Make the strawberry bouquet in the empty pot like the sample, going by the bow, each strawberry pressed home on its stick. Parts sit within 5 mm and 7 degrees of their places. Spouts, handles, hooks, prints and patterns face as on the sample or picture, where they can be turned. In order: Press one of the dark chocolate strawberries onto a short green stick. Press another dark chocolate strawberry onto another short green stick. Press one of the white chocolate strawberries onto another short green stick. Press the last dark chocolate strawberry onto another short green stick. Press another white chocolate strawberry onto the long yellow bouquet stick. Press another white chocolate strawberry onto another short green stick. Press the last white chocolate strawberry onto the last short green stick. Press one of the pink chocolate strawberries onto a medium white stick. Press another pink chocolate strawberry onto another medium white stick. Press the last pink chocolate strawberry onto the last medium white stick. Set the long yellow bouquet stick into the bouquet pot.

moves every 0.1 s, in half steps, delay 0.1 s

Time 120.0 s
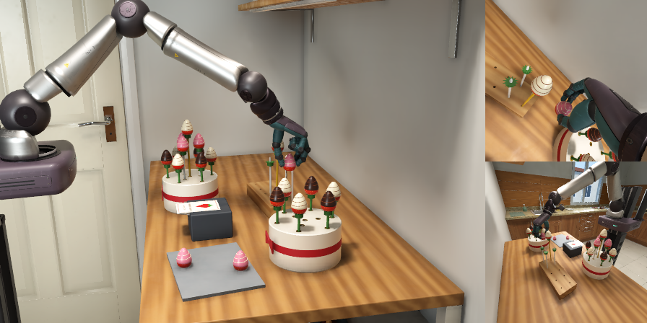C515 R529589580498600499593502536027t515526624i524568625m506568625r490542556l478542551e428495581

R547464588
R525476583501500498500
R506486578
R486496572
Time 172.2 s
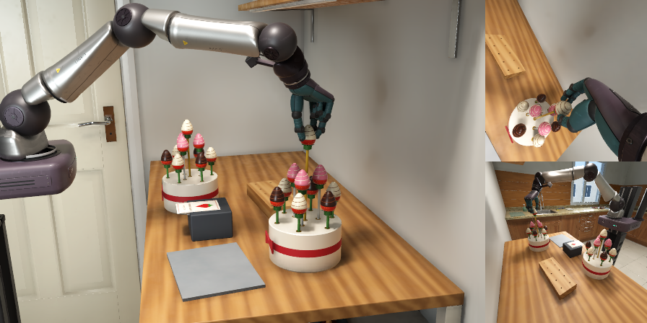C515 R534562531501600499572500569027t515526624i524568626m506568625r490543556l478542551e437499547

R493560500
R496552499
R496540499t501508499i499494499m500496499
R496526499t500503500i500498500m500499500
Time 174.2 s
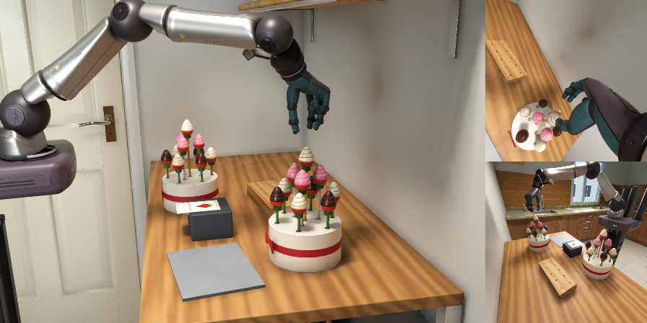C515 R532556537500600500572500569045t515517624i524577626m506577625r490541566l479539559e435496550

R475486622
R475498622
R478510607
R481518588e480488549
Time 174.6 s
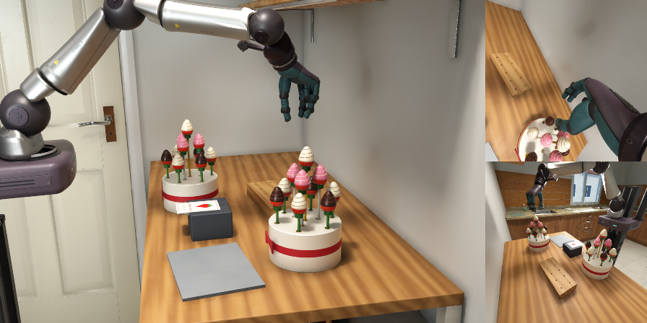C515 R529554553500600500572500569045t515517624i524577626m506577625r490541566l479539559e429489560

R487516556
hold
hold
hold
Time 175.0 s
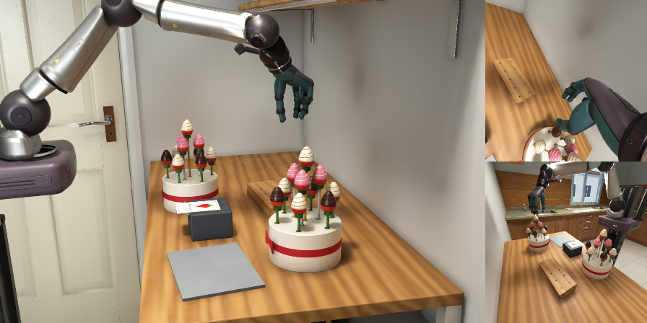C515 R527556565500600500572500569045t515517624i524577626m506577625r490541566l479539559e426487566

hold
hold
hold
hold
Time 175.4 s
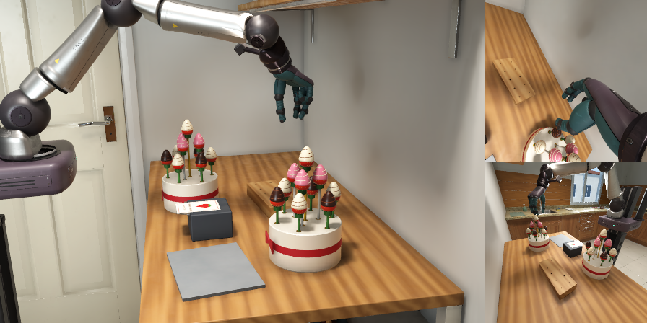C515 R527556565500600500572500569045t515517624i524577626m506577625r490541566l479539559e426487567

hold
hold
hold
hold
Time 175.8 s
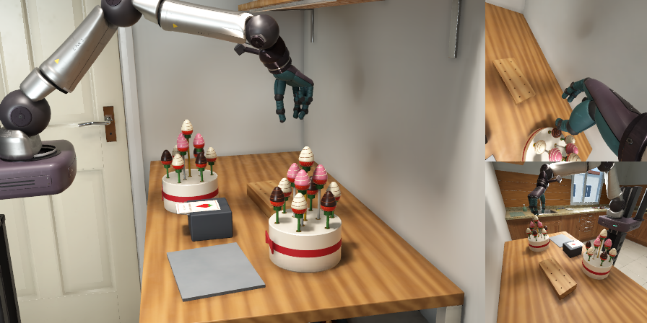C515 R527556565500600500572500569045t515517624i524577626m506577625r490541566l479539559e426487567

done
